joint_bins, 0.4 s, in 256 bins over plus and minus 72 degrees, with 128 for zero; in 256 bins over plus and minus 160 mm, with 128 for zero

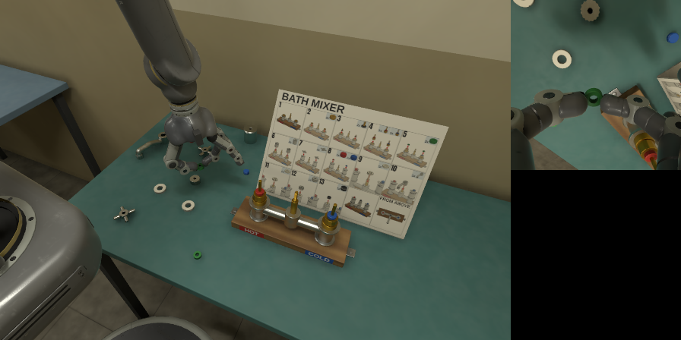R joints -5 32 -2 130 -10 17 38, 476 16 143, 7 -4 -100, 84 -54 8, 12, tips 0 -21 158, 30 96 176, 0 14 160, -30 95 176. Torso joints 907. Camera 72 -367 661, 62 34 -70, 49 -87 1

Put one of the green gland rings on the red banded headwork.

153 118 132 128 125 139 104 0 128 128 128 128 128 128 128 128 128 128 128 128 128
